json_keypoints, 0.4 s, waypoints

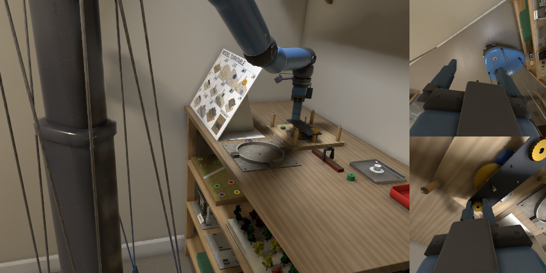R 631 -382 929, 0 0 -100, -100 -6 0, 24. L 338 416 974, 0 0 -100, 0 -100 0, 94. Base. Camera -678 -551 1367, 85 36 -39, 40 -92 4
{"right": {"points": [631.5, -381.5, 1049.3, 653.2, -380.3, 929.3, 609.7, -382.9, 929.3]}, "left": {"points": [338.0, 415.8, 1094.1, 338.0, 359.0, 974.0, 338.0, 473.0, 974.2]}, "base": [0.0, 0.0, 0.000]}

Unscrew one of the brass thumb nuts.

{"right": {"points": [630.8, -381.0, 1049.0, 636.7, -372.9, 929.0, 625.0, -389.2, 929.0]}, "left": {"points": [337.8, 416.1, 1094.1, 337.8, 359.3, 974.0, 337.8, 473.3, 974.2]}, "base": [-0.1, 0.0, 0.000]}
